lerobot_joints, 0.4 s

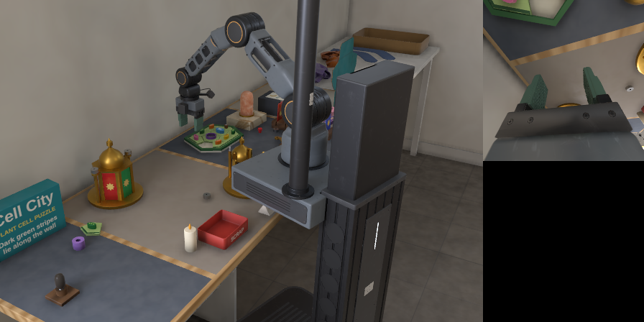R joints -3 45 88 0 46 83, 579 29 943, 1 0 -100, -98 -19 -1, 63. Torso joints 577. Base. Camera -849 1144 1693, 64 -62 -45, -69 -72 0
{"j1.pos": -3.3, "j2.pos": 45.4, "j3.pos": 87.7, "j4.pos": -0.4, "j5.pos": 46.5, "j6.pos": 82.8, "grip.pos": 67, "t1.pos": 576.8, "forward.pos": 0.0, "left.pos": 0.0, "turn_left.pos": 0.0}

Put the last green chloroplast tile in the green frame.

{"j1.pos": -9.8, "j2.pos": 42.5, "j3.pos": 92.7, "j4.pos": 0.2, "j5.pos": 44.6, "j6.pos": 71.1, "grip.pos": 67, "t1.pos": 576.8, "forward.pos": -0.1, "left.pos": 0.0, "turn_left.pos": 0.0}
